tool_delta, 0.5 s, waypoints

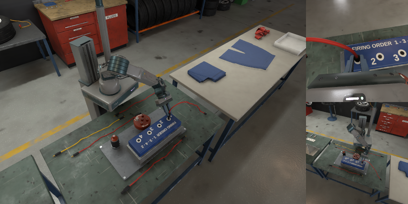R 142 928 805, 39 76 -52, -80 0 -60, 18. Base. Camera 1117, 3 71 70, 100 -4 0

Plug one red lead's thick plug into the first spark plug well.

R493500515499500501482 B500500500
